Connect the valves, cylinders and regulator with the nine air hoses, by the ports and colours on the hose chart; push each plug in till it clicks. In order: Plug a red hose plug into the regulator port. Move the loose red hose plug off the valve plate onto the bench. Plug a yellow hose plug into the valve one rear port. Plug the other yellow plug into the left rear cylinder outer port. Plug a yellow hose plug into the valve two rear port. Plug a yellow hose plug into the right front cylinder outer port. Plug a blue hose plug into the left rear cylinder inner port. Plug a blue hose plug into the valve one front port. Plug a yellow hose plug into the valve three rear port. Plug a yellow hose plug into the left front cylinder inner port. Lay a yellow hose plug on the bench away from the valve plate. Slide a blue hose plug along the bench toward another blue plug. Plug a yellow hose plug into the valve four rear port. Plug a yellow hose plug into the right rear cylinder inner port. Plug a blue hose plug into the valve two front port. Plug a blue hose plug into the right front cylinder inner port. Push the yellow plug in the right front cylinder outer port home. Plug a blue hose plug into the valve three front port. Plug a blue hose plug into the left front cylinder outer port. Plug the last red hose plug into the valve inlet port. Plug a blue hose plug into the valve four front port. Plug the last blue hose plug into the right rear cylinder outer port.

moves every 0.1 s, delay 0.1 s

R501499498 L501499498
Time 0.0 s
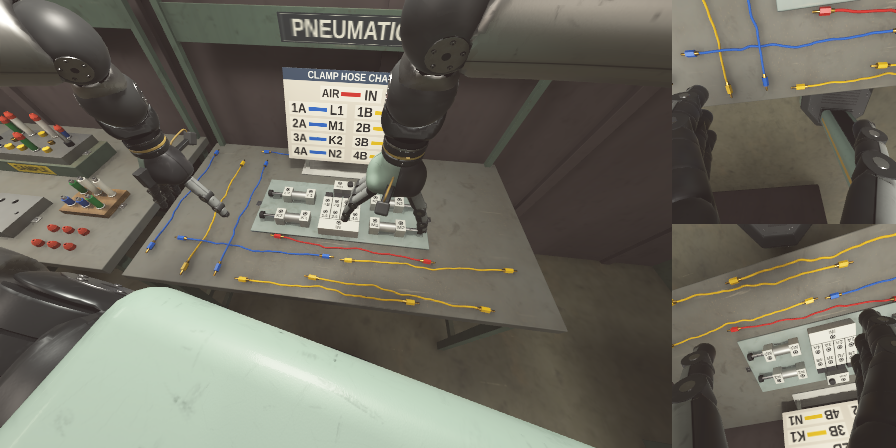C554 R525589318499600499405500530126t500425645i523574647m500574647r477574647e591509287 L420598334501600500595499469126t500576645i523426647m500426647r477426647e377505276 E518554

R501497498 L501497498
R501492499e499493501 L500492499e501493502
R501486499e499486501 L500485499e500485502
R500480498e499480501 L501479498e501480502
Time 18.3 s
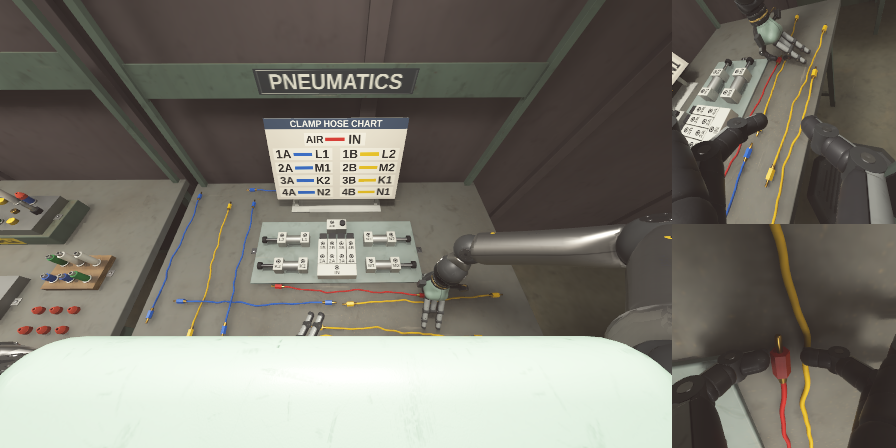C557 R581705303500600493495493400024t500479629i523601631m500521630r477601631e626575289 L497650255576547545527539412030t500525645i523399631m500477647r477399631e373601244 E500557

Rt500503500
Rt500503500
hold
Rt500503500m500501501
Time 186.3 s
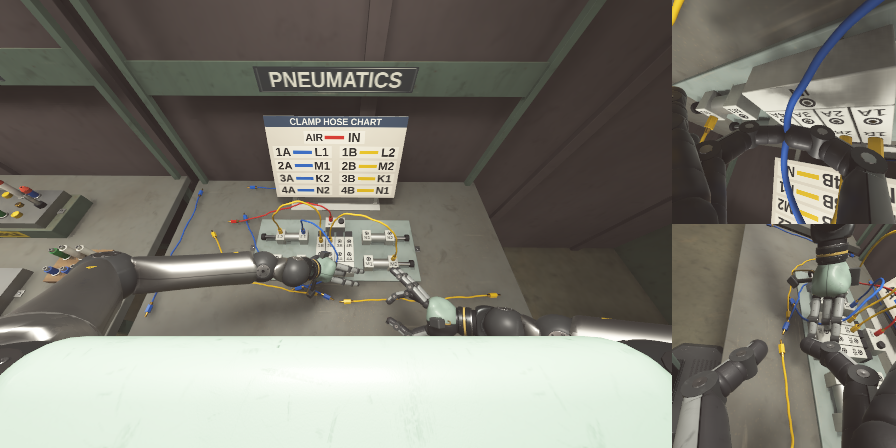C557 R538652279414547522502462592029t500476645i523603629m500523647r477602629e647560244 L502681325548577541420521556000t500509628i523411640m500494629r477413640e393602283 E500557

L503475489500499500500i500503502r500505503
L500478484500498500500e497495502
L494487478500495500500i500501500r500504502
L489497472500493500500i500500499
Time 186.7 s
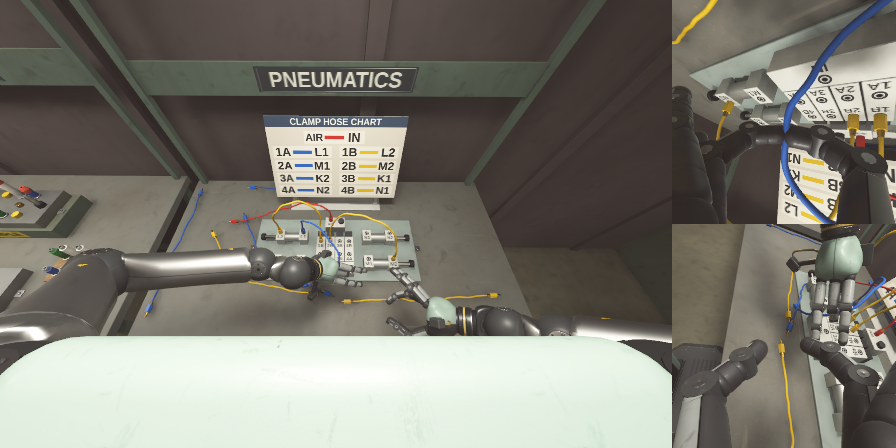C557 R538652279414547522502462592029t500476645i523603629m500523647r477602629e647560244 L504670320548578541419521555000t500509628i523414642m500494629r477419643e391600284 E500557

L486502468500493500500i500501500
L486503468500492500500i500503502r500501501
L486503468500492500500i500506503
L487503471500493500500i500504502
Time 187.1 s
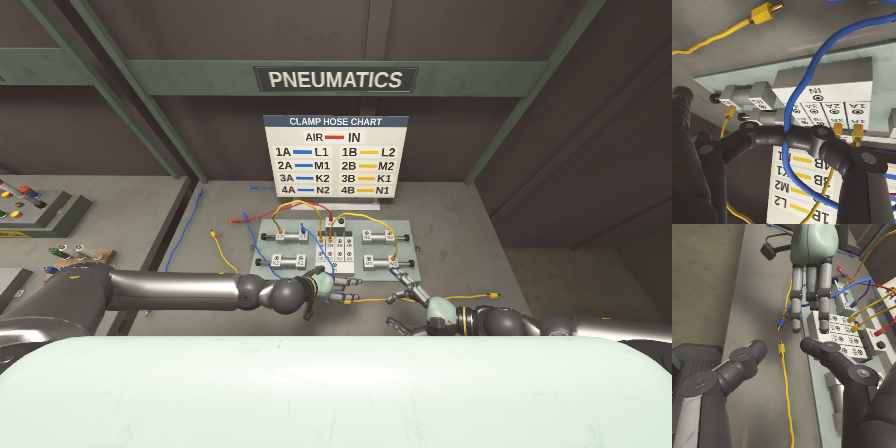C557 R538652279414547522502461592029t500476645i523603629m500523647r477602629e647560244 L499670308543578546413521545000t500509628i523416642m500494629r477422645e387603276 E500557

L491502482501495500500
Li500502500
hold
L500499500i500502501
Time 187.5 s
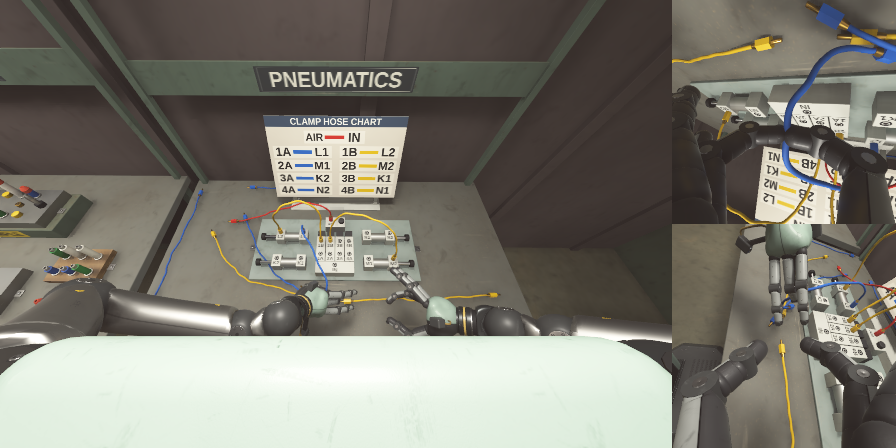C557 R538652280414547522502461592029t500476645i523603629m500523647r477602629e647560245 L495671300539578549410520539000t500509628i523421645m500494629r477422645e386605272 E500557

hold
Le498504489
L500499498500500499500e497509478
Le497512473
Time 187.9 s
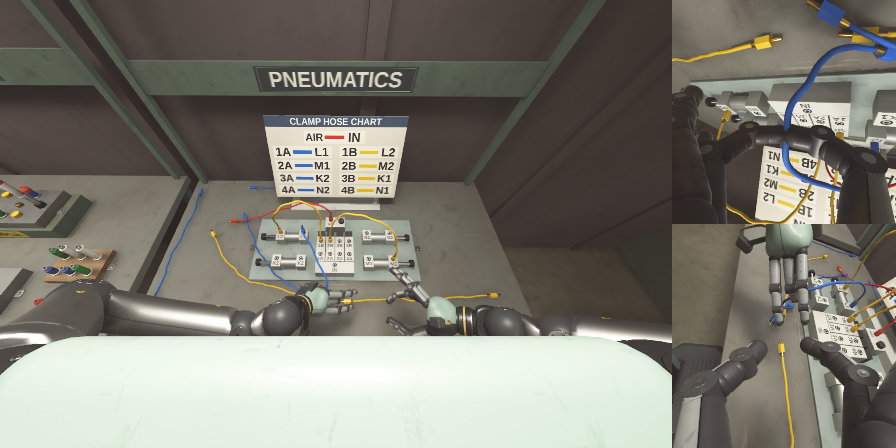C557 R538652280414547522502462592029t500476645i523603629m500523647r477602629e647560244 L495671300539578550410520539000t500509628i523422645m500494629r477422645e386606269 E500557

L500499499e499512473
Le500512472
Le502511472
Le503511471
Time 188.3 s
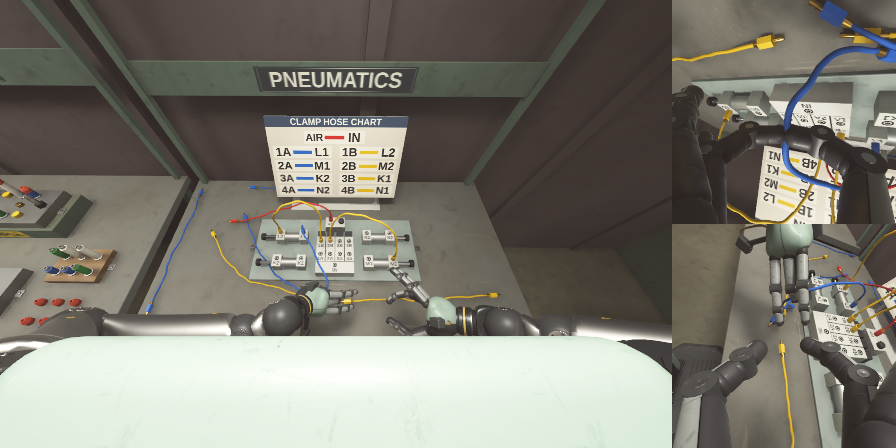C557 R538652280414547522502461592029t500476645i523603629m500523647r477602629e647560245 L495671300539578549410521539000t500509628i523422645m500494629r477422645e386612258 E500557

L500499499e504511471
Le506511471
L500499499e507510471
Le508509471
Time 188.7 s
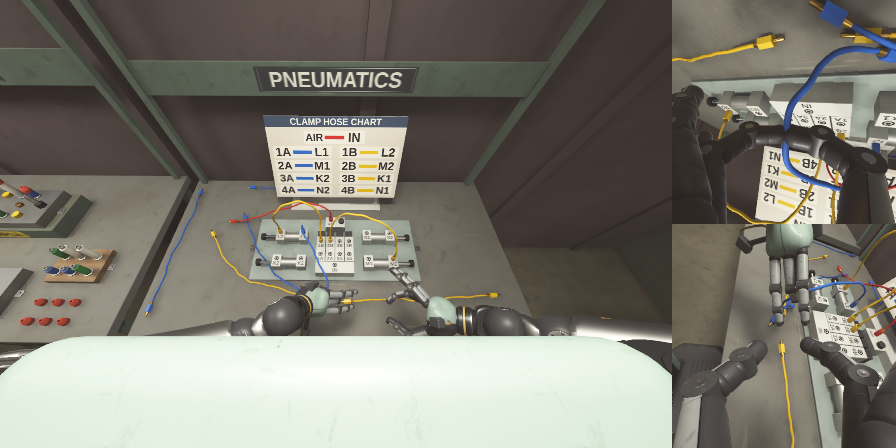C557 R538652280414547522502462592029t500476645i523603629m500523647r477602629e647560245 L495671300539578549410521539000t500509628i523422645m500494629r477422645e388616245 E500557

L500499499e510509470
Le512509469
L498497497498499501500e512508472
L492492490491496504500e511507481
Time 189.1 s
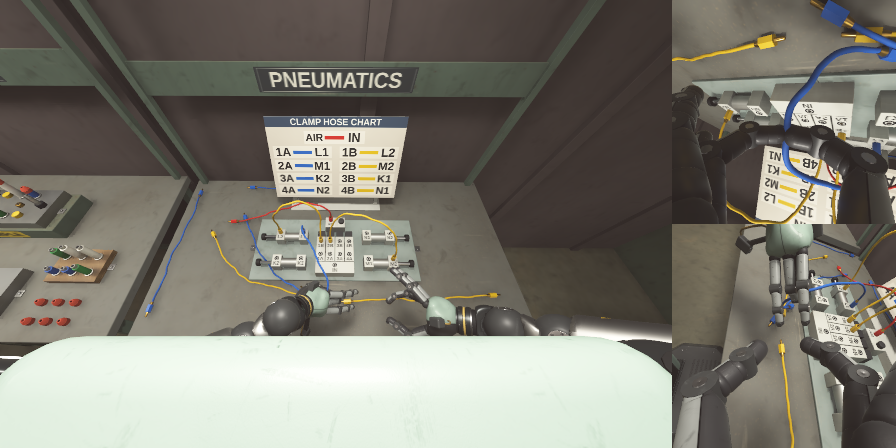C557 R538652280414547522502461592029t500476645i523603629m500523647r477602629e647560245 L495672300539578549410520539000t500509628i523422645m500494629r477422645e392620233 E500557

L488486484486493507500e522511473
L486484484486492509500e548518450
L486486484486492509500e568519441
L486487480484492509500e563513460
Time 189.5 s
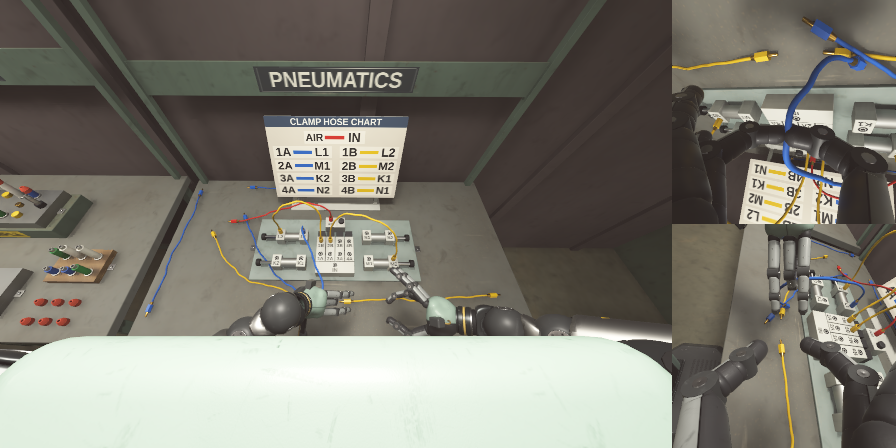C557 R538652280415547522502462592029t500476645i523603629m500523647r477602629e647560244 L491667295528588538406518528000t500509628i523423646m500494629r477422645e405625217 E500557

L477485481483490513500e553511480
L476488481485493511500e539506488
L474492485488498509500t500482486e524502491
L468496487490503506500e520497485
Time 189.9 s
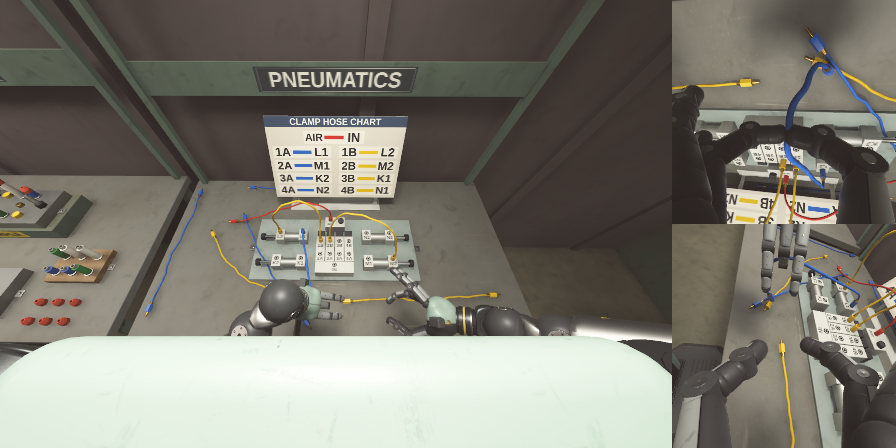C557 R538652280414547522502462592029t500476645i523603629m500523647r477602629e646560245 L483662287512597519401510514000t500510628i523423646m500495629r477422645e426629205 E500557

L464499489492507503500t500481486
L463501490494509502500m500527477
L462502490495510502500
L461502491495511502500t500481485
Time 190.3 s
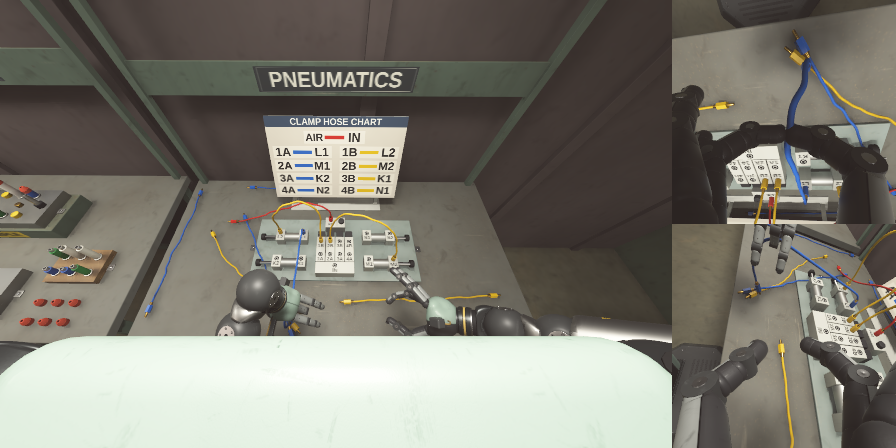C557 R538652279414547522502462592029t500476645i523603629m500523647r477602629e647560244 L468662283508599506402507521000t500510629i523423646m500495629r477422645e437627196 E500557

L461502491495510501500
L474501491496507501500
L488500490
L496499491
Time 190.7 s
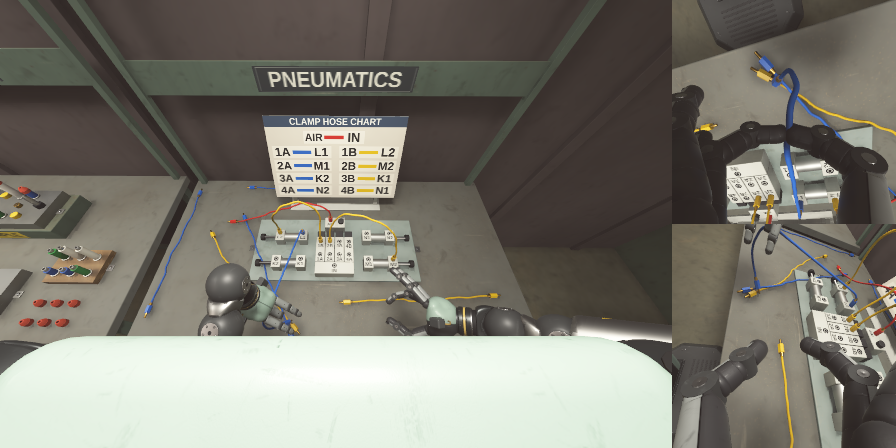C557 R538652279414547522502462592029t500476645i523603629m500523647r477602629e647560243 L453663281507600498406507533000t500510629i523423646m500495629r477422645e444627194 E500557

hold
hold
hold
hold
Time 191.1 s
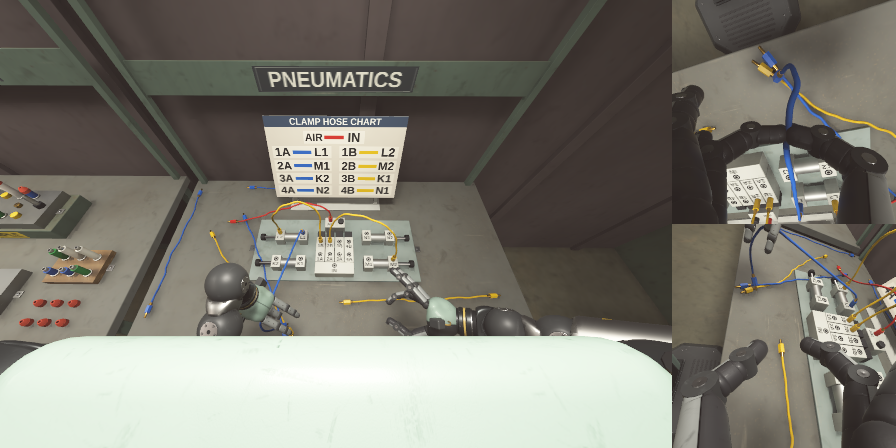C557 R538652279414547522502462592029t500476645i523603629m500523647r477602629e647560243 L453663281506600498406506533000t500510629i523423646m500495629r477422645e443627194 E500557

hold
hold
Lt500480485m500527477
hold
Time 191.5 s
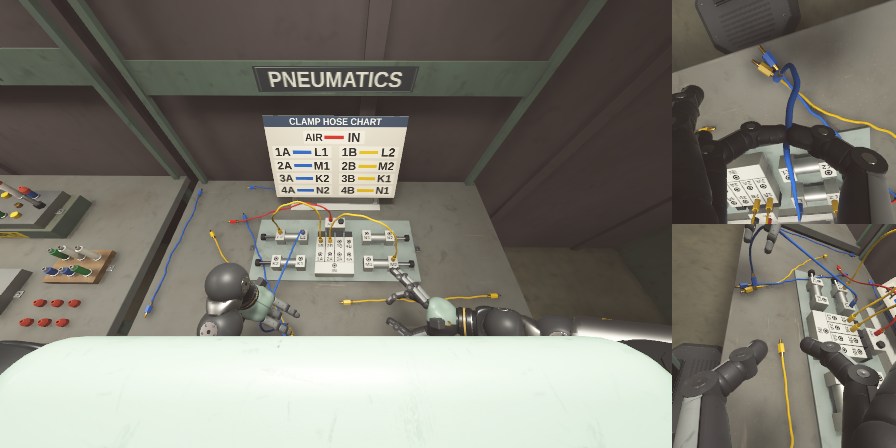C557 R538652279414547522502462592029t500476645i523603629m500523647r477602629e647560243 L453663281506600497406506533000t500510629i523423646m500495629r477422645e443627194 E500557

hold
Lt500480484e492498497
Le483498498
Le478499500
L501499497e484502506
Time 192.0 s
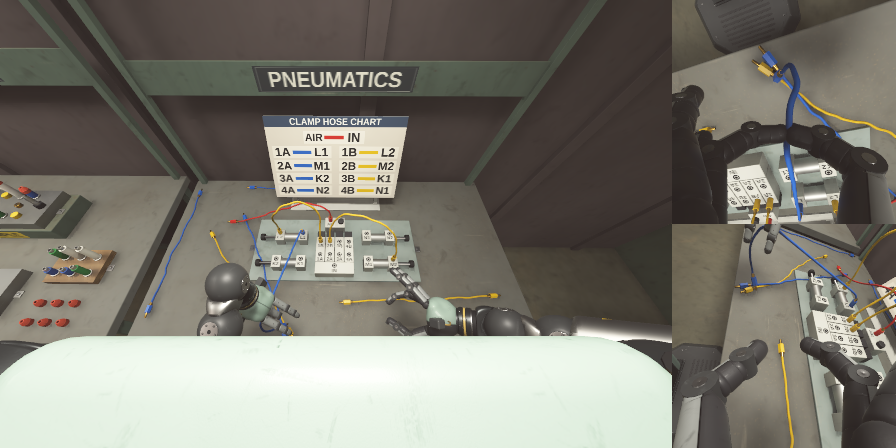C557 R538652279414547522502462592029t500476645i523603629m500523647r477602629e646560243 L453663281506600498406506533000t500510630i523423646m500495630r477422645e439627194 E500557

L505499506e494507516
L508498513501500499500e502510521
L509497518502499498500e506510522
L513494518505497494500
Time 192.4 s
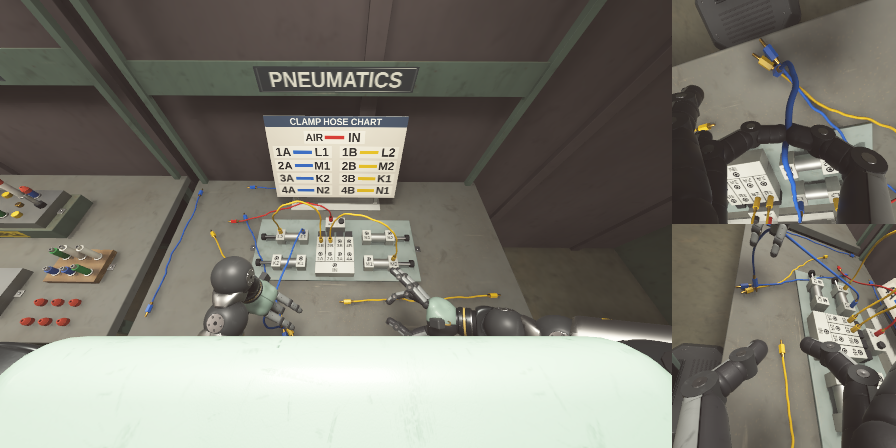C557 R538652279414547522502461592029t500476645i523603629m500523647r477602629e647560244 L455663286506600498406506533000t500510629i523423646m500495630r477422645e436630202 E500557

L517489516509494489500
L519485513511492486500
L520483511511492485500
L522487506509494488500e528492489
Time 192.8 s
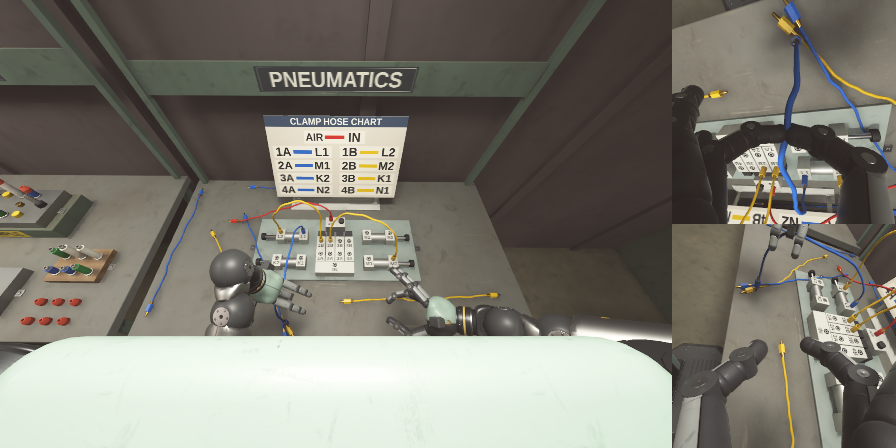C557 R538652280414547522502462592029t500476645i523603629m500523647r477602629e647560245 L462659293519598509405516527000t500510629i523423646m500495630r477422645e448630203 E500557

L524493502505496493500e506495491
L526497498e491498494
L527499497
L520499497501500500500
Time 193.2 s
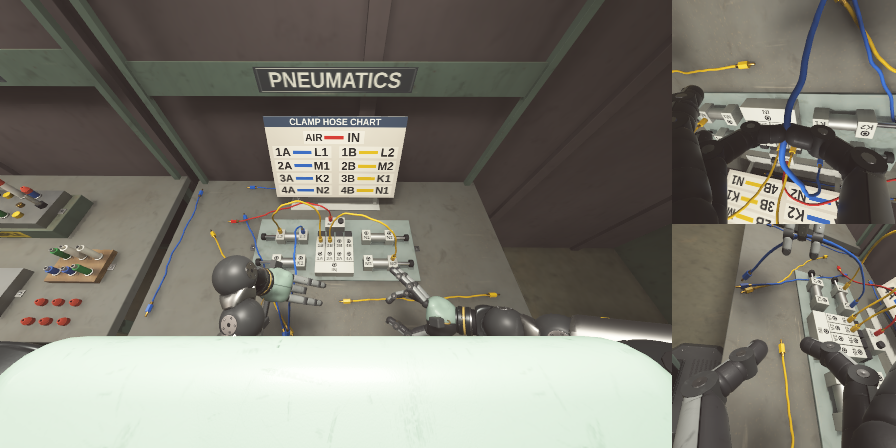C557 R538652280414547522502461592029t500476645i523603629m500523647r477602629e646560245 L473656295529594519406525522000t500510629i523423646m500495630r477422645e453628200 E500557

L509499498
hold
L499499499500500499500
hold
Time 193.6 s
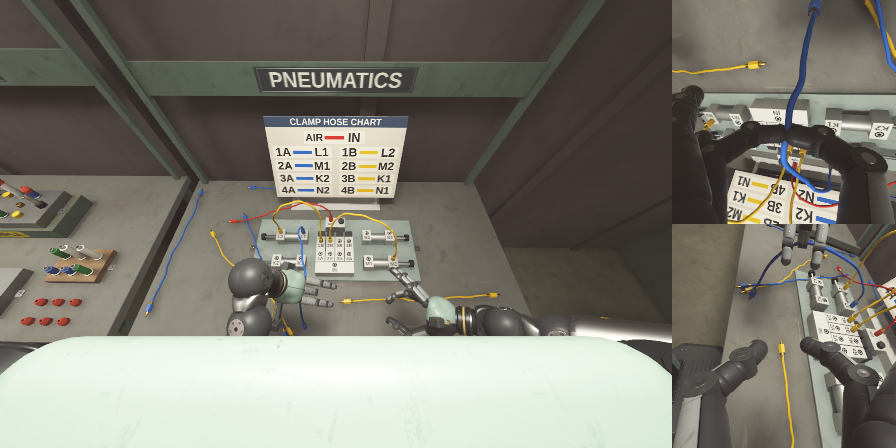C557 R538652280414547522502461592029t500476645i523603629m500523647r477602629e647560245 L478656295529594520406524523000t500510629i523423646m500495630r477422645e449628199 E500557

L499500499
hold
hold
hold
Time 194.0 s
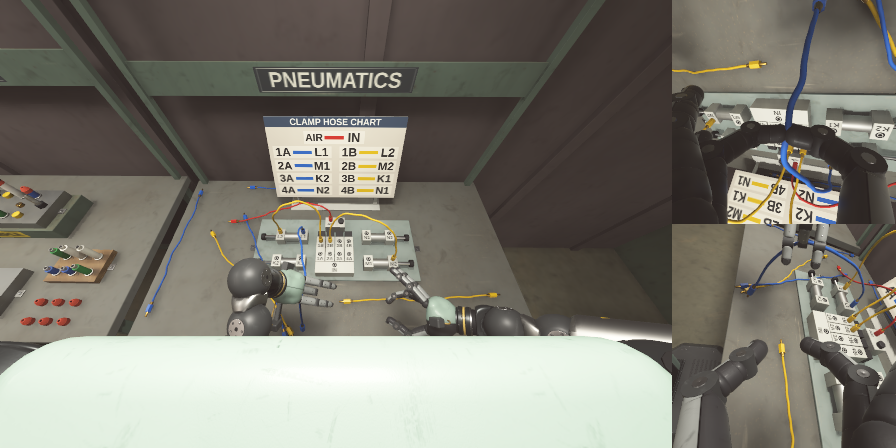C557 R538652280414547522502461592029t500476645i523603629m500523647r477602629e647560245 L478656295529594520406525522000t500510629i523423646m500495630r477422645e450628199 E500557

hold
hold
hold
hold
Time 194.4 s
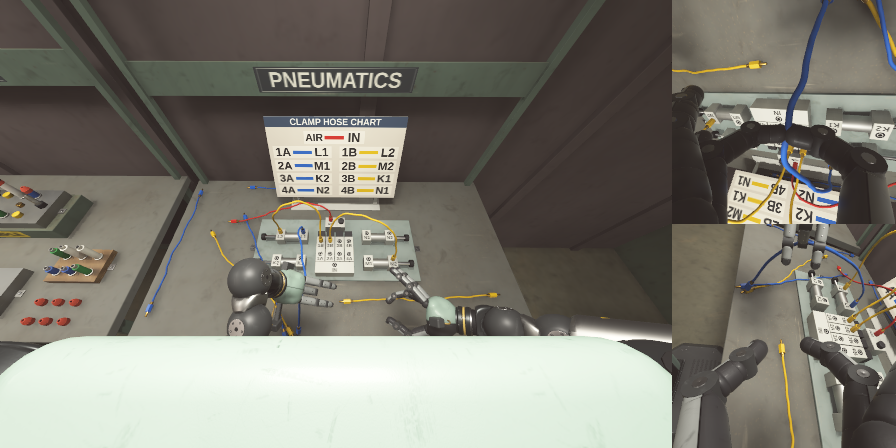C557 R538652280414547522502461592029t500476645i523603629m500523647r477602629e647560245 L478656295529594519406525522000t500510629i523423646m500495630r477422645e450628199 E500557

hold
hold
hold
hold
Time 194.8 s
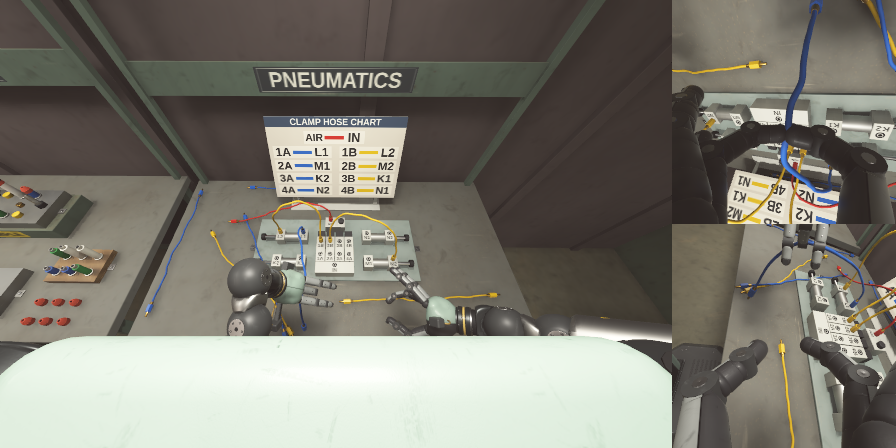C557 R538652280414547522502461592029t500476645i523603629m500523647r477602629e647560245 L478656295529594519406525522000t500510629i523423646m500495630r477422645e450628199 E500557

hold
hold
hold
hold
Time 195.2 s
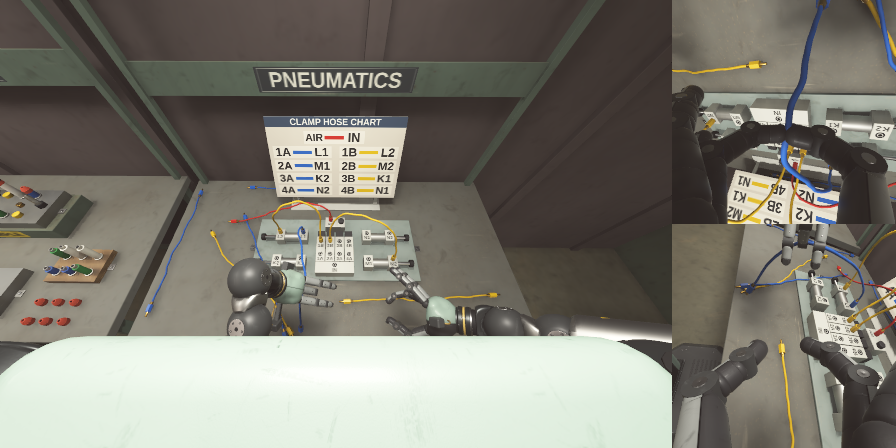C557 R538652280414547522502461592029t500476645i523603629m500523647r477602629e647560245 L478656295529594519406525522000t500510629i523423646m500495630r477422645e450628199 E500557

hold
hold
hold
hold
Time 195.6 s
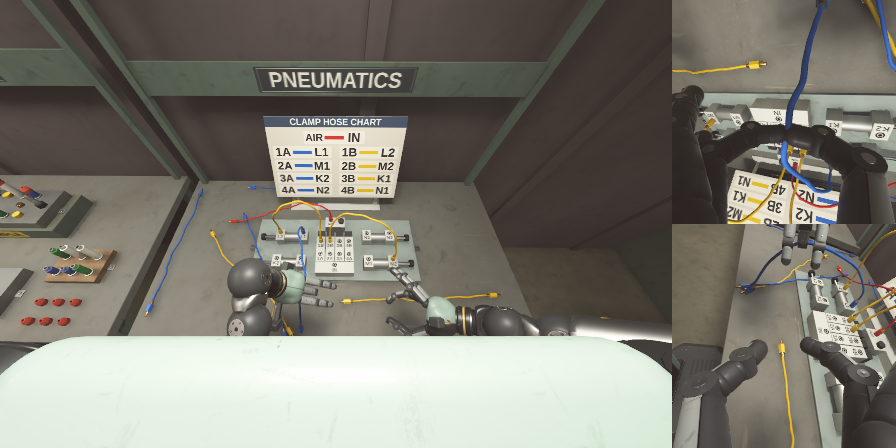C557 R538652280414547522502461592029t500476645i523603629m500523647r477602629e647560245 L478656295529594519406525522000t500510629i523423646m500495630r477422645e450628199 E500557

hold
hold
hold
hold
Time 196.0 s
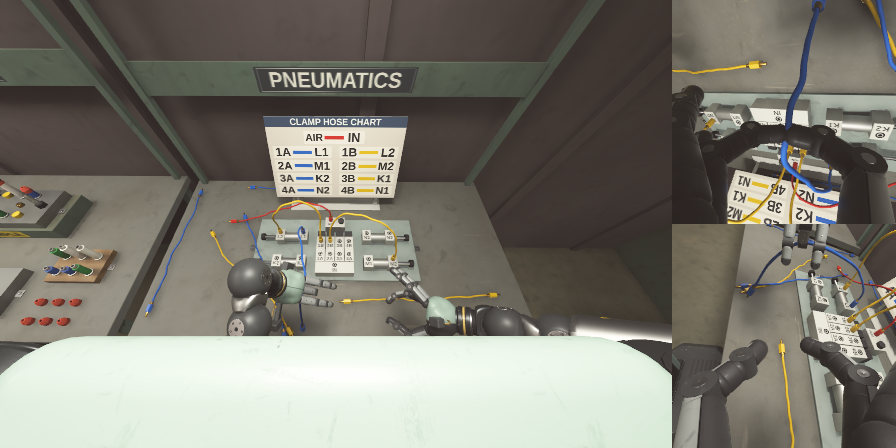C557 R538652280414547522502461592029t500476645i523603629m500523647r477602629e647560245 L478656295529594519406525522000t500510629i523423646m500495630r477422645e450628199 E500557

hold
hold
hold
hold
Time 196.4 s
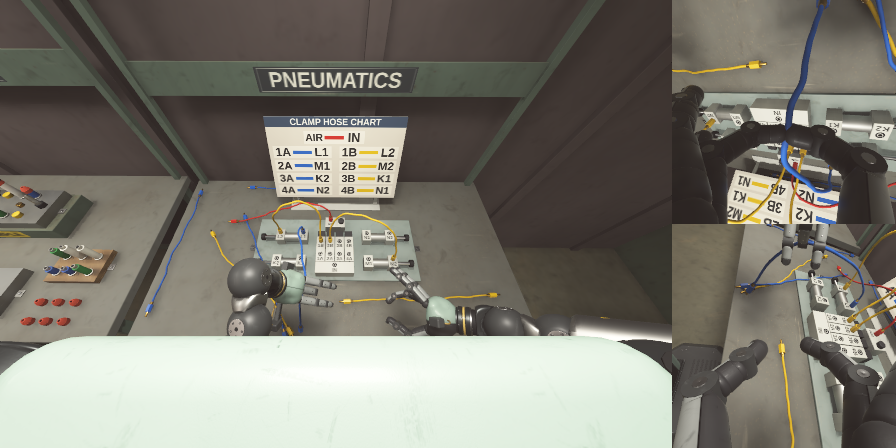C557 R538652280414547522502461592029t500476645i523603629m500523647r477602629e647560245 L478656295529594519406525522000t500510629i523423646m500495630r477422645e450628199 E500557

hold
hold
hold
hold
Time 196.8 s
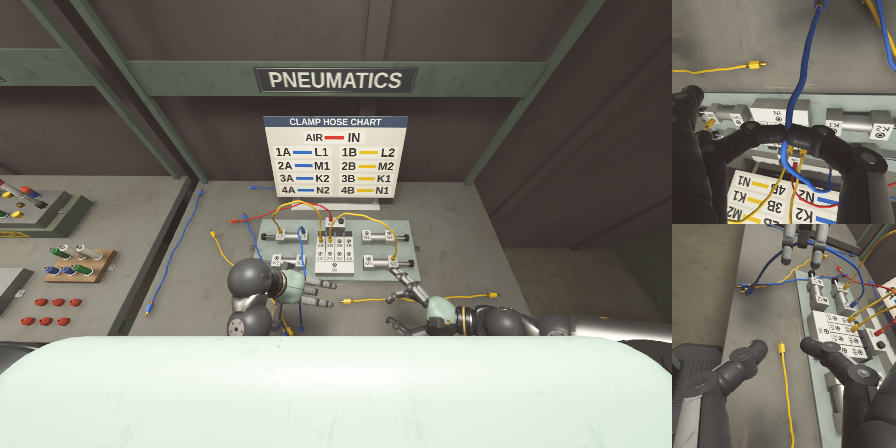C557 R538652280414547522502461592029t500476645i523603629m500523647r477602629e647560245 L478656295529594519406525522000t500510629i523423646m500495630r477422645e450628199 E500557

hold
L510506506503494500500
L522512512505488500500
L524516514506486500500
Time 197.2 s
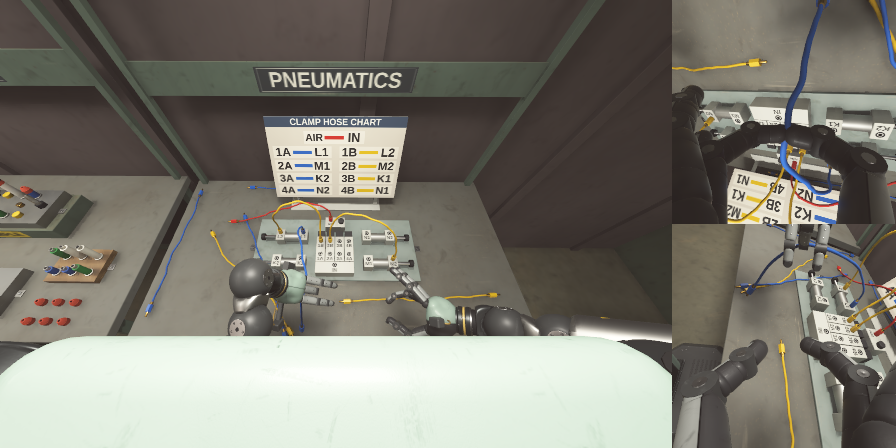C557 R538652280414547522502461592029t500476645i523603629m500523647r477602629e647560245 L480657296529593522405524519000t500510629i523423646m500495630r477422645e447629199 E500557

L520518515506487500500
L511521516505490500500
L504523516504492501500
L501523516503494501500
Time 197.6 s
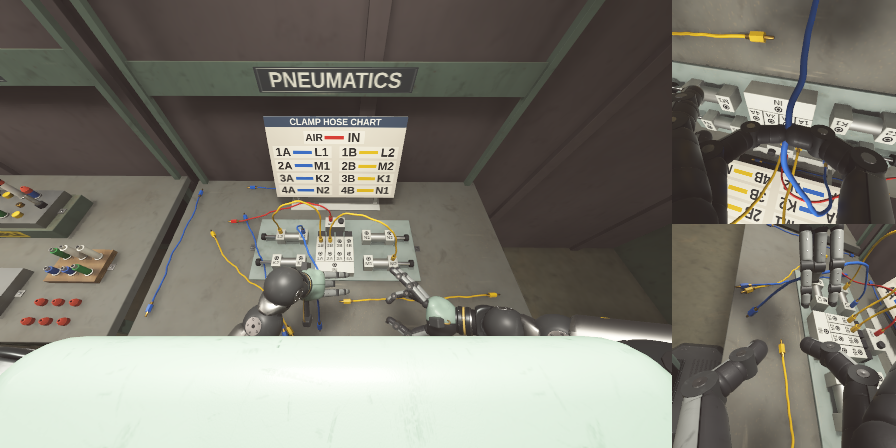C557 R538652280415547522502461592029t500476645i523603629m500523647r477602629e647560245 L488665304522591534403522503000t500510629i523423646m500495630r477422645e421631215 E500557

L498523516502495501500
L499521514502495501500
L497520514502496501500
L495518513501498501500
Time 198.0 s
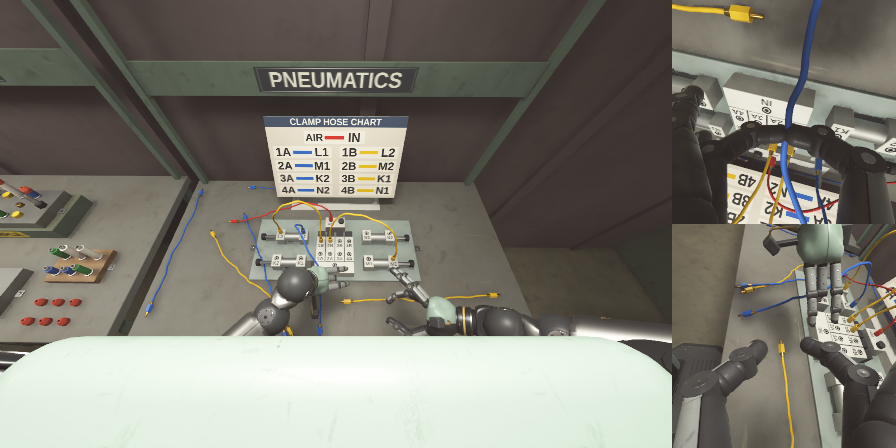C557 R538652280414547522502461592029t500476645i523603629m500523647r477602629e647560245 L488675311517590539402520496000t500510629i523423646m500495630r477422645e414631227 E500557

L495517510
L494515510
L495515508
L497508504
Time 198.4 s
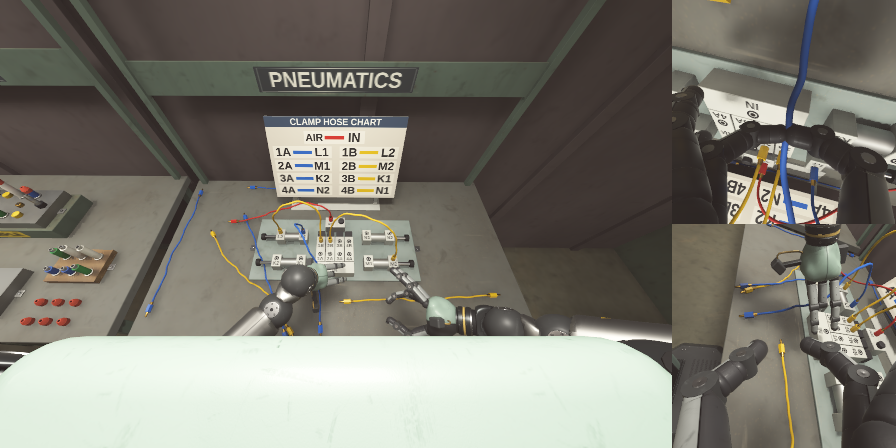C557 R538652280414547522502461592029t500476645i523603629m500523647r477602629e647560245 L486683316515590540402519494000t500510629i523423646m500495630r477422645e419633225 E500557

hold
hold
hold
L499500499t500480485
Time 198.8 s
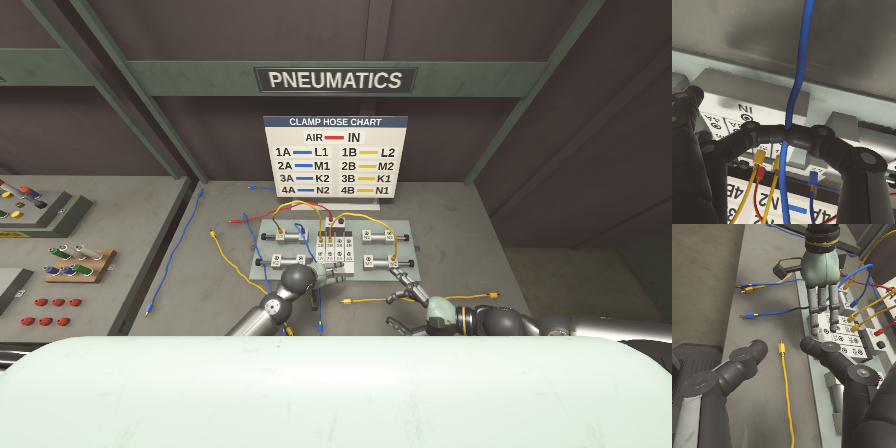C557 R538652280414547522502462592029t500476645i523603629m500523647r477602629e647560245 L485685318515590540402519494000t500510629i523423646m500495630r477422645e421633224 E500557

Lt500486489i500494497m500521483r500495497
Lt500498496i500486492m500504495r500486492
Lt500507499i500478486m500490500r500481489
Lt500509500i500481487m500488501r500484489
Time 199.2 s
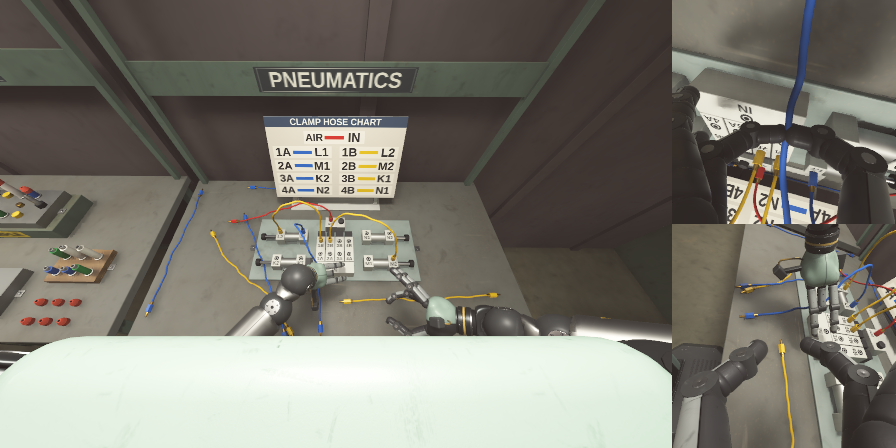C557 R538652280414547522502461592029t500476645i523603629m500523647r477602629e647560245 L485685318515590541402519494000t500510629i523417643m500495629r477417643e420633224 E500557

Lt500509501i500488491m500488502r500487490
L499499499t500505500m500493501r500495496
Lt500502500i500498498m500498500r500493494
Lm500501500r500496496
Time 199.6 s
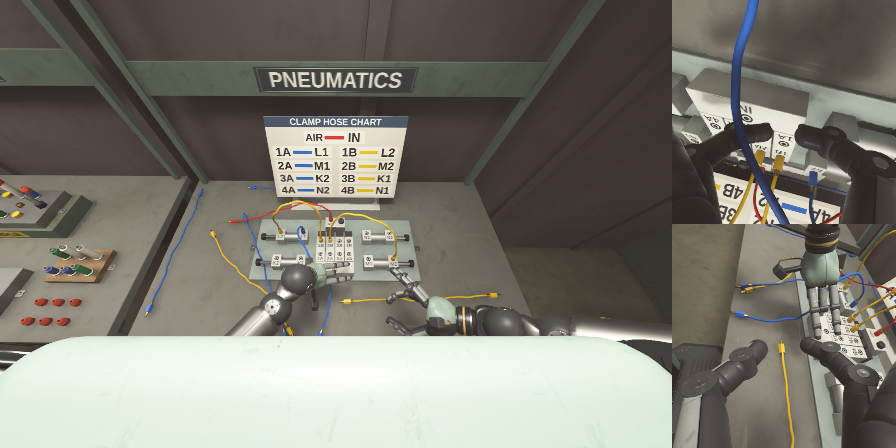C557 R538652280414547522502461592029t500476645i523603629m500523647r477602629e647560245 L485685318515590541402519494019t500519629i523399630m500482631r477401632e421633224 E500557

Li500499499r500498498
L499499499
L498493496
L496486493
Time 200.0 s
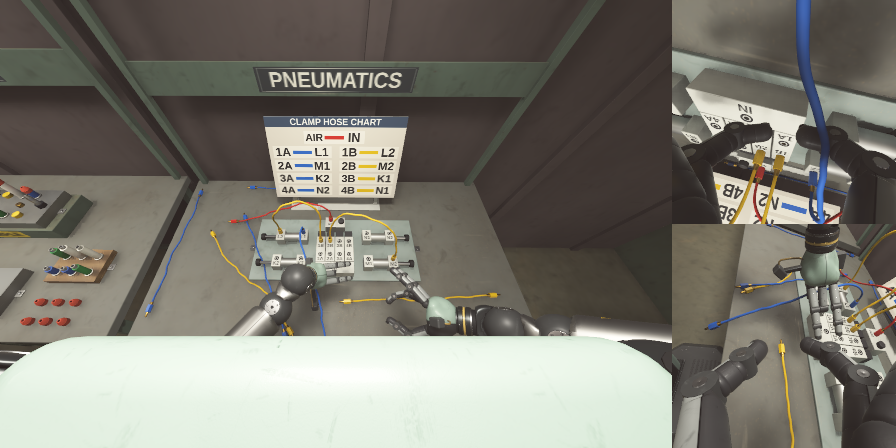C557 R538652280414547522502461592029t500476645i523603629m500523647r477602629e647560245 L485685318515590540402519494019t500519629i523398629m500483631r477397629e421633224 E500557

L496481491t500499500
L495479490
L494474488
L493471485
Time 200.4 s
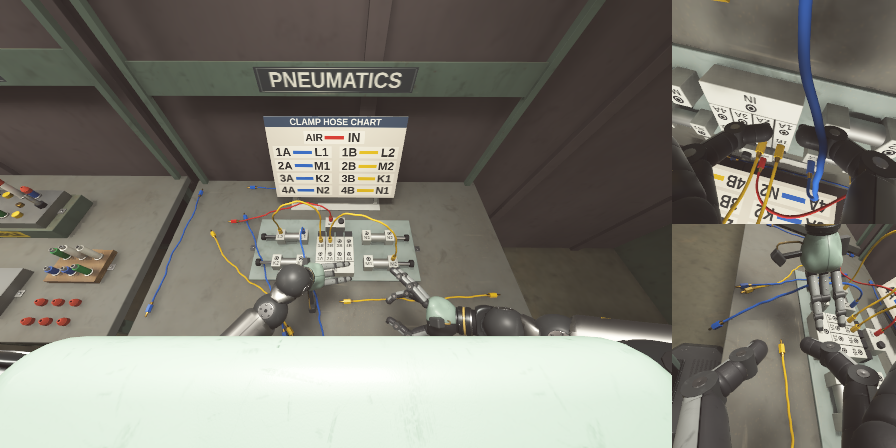C557 R538652280414547522502461592029t500476645i523603629m500523647r477602629e647560245 L484677315515590541402519494018t500519629i523397629m500483631r477397629e417632224 E500557

L495479489
hold
hold
hold
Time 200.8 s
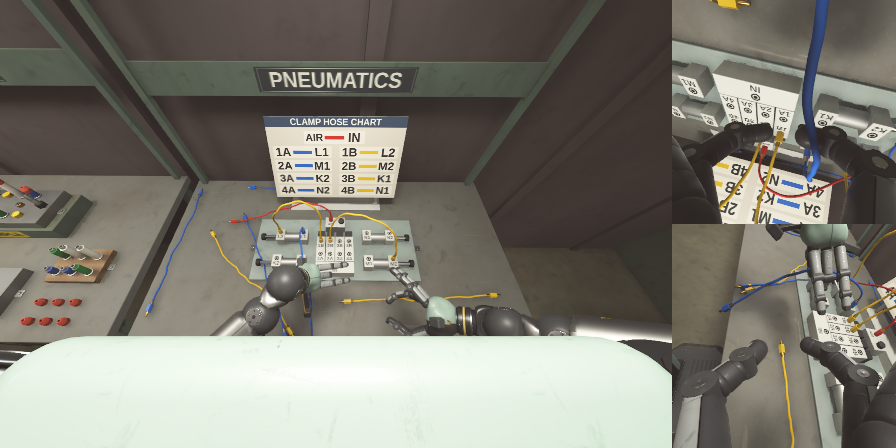C557 R538652280414547522502462592029t500476645i523603629m500523647r477602629e647560245 L483669311515590541402519494018t500519629i523397629m500483631r477397629e412630224 E500557

Lt500500501
hold
hold
L498500499t500504500m500496500
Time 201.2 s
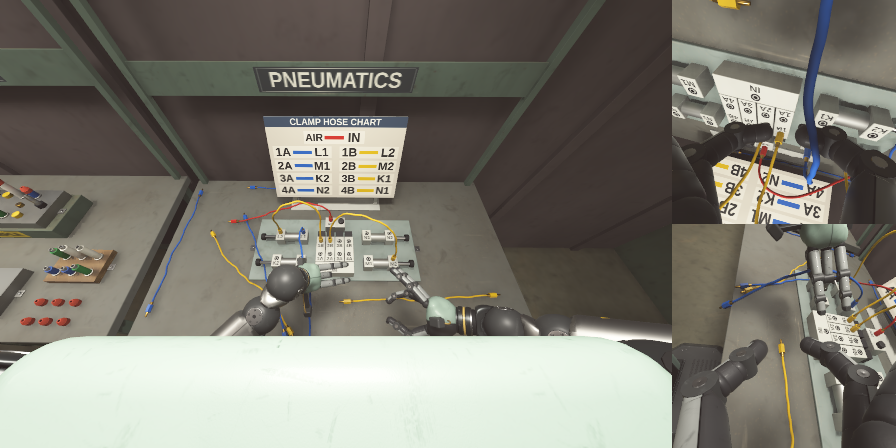C557 R538652280414547522502461592029t500476645i523603629m500523647r477602629e647560245 L483669311515590540402519494018t500519629i523397629m500483631r477397629e412630224 E500557

L498502499t500508500m500493500
L498503499t500513500m500490500
L497503499t500517500m500489500
L497503499t500513503m500488504
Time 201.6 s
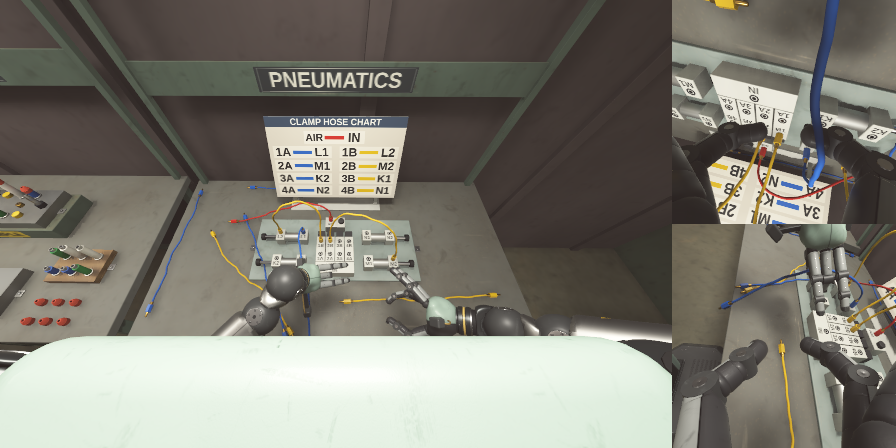C557 R538652280414547522502462592029t500476645i523603629m500523647r477602629e647560245 L482670311515590540402519494031t500525630i523397629m500477631r477397629e412630223 E500557

L497503499t500511507m500488508
L497502499t500508510m500490510
L497502499m500494507
L498503499t500502505
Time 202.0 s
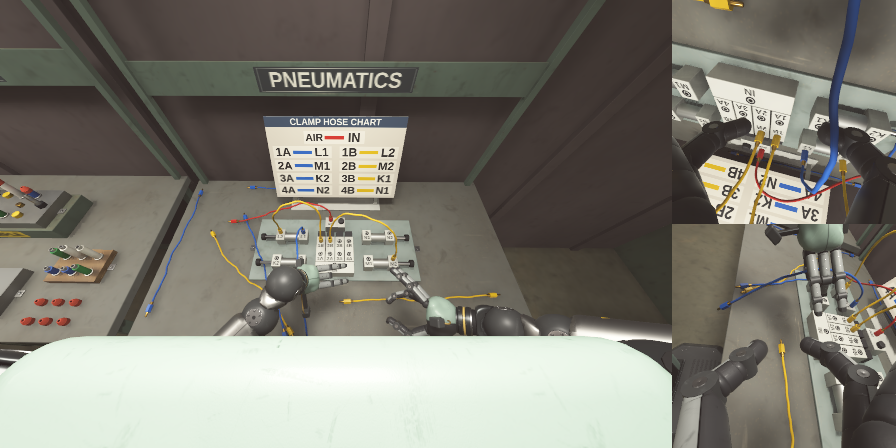C557 R538652280414547522502462592029t500476645i523603629m500523647r477602629e647560245 L481672311515590540402519494060t500540636i523397629m500462638r477397629e413630221 E500557

L498503499
Lt500499500
hold
hold
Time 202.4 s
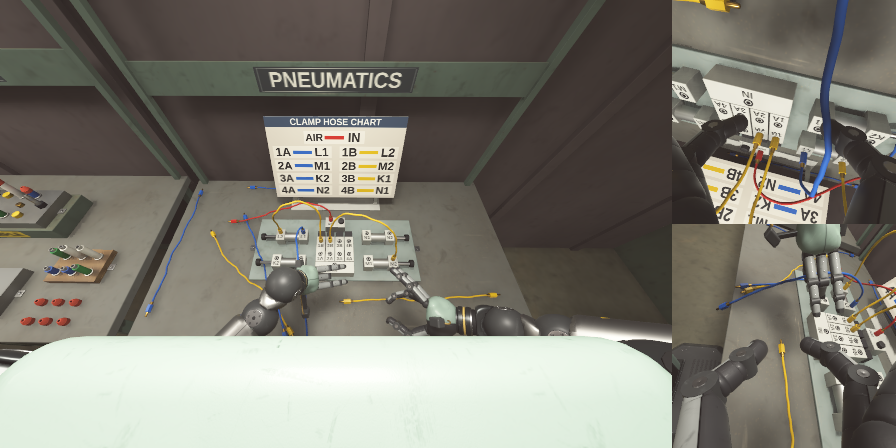C557 R538652280414547522502461592029t500476645i523603629m500523647r477602629e647560245 L481673311515590540402519494065t500543641i523397629m500460642r477397629e413630220 E500557

hold
hold
hold
hold
hold
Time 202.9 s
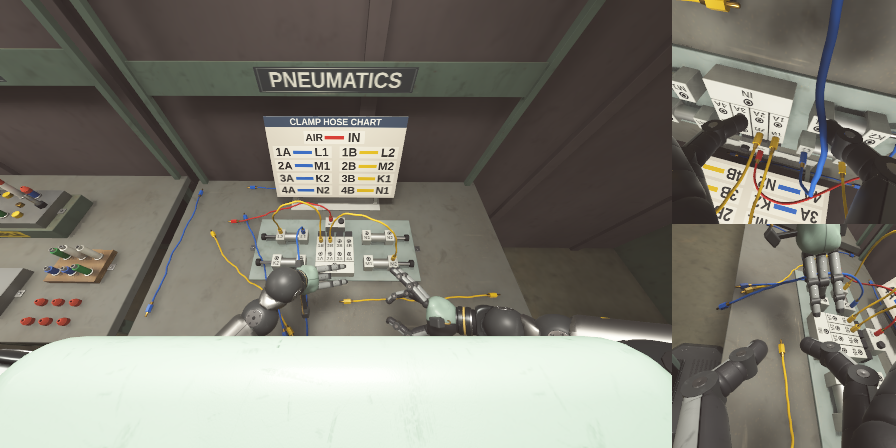C557 R538652280414547522502461592029t500476645i523603629m500523647r477602629e647560245 L481673311515590540402519494064t500542640i523397629m500460642r477397629e413630220 E500557

L500498501501500500500
L502496504503501500500
L504494507504503499500
L505492509505504499500
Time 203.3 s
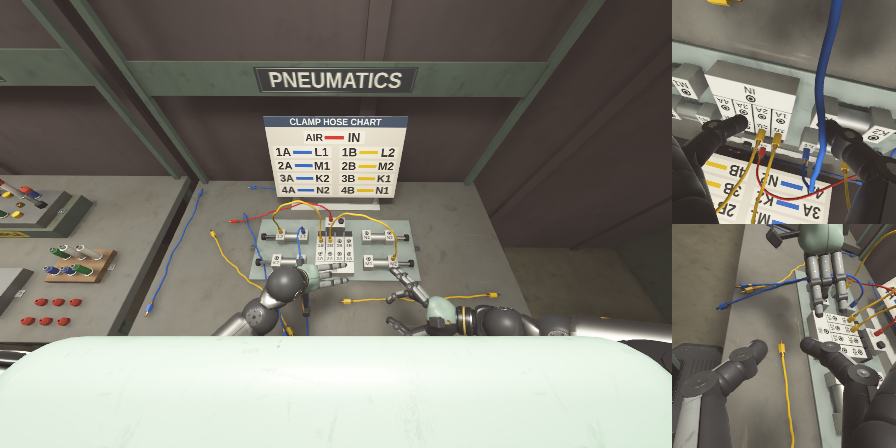C557 R538652280414547522502461592029t500476645i523603629m500523647r477602629e647560245 L482672312515589543402519496064t500542640i523397629m500460642r477397629e411630223 E500557

L509489511506505499500
L510486514508506499500e487498522
L512485514509508499500e483496526
L511484515510509499500e483494527
